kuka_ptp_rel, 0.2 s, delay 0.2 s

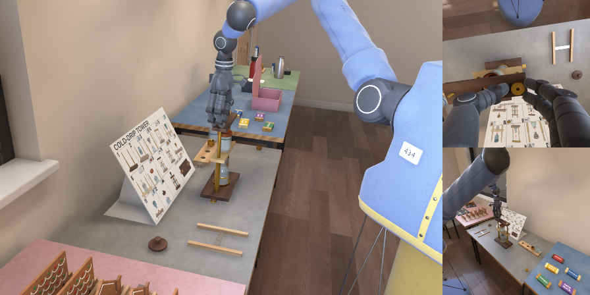R joints 13 129 -12 129 -67 30 90, 440 -581 307, -1 0 -100, 80 60 -1, 28, tips 0 -26 177, 15 24 178, -15 25 178. Torso joints 555. Base. Camera 1035 493 744, -45 -80 -40, -88 47 6

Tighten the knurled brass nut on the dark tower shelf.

PTP_REL {A1 -0.59, A2 1.07, A3 -0.55, A4 -0.08, A5 1.53, A6 0.28, A7 -20.87}
GRIP(27.5)
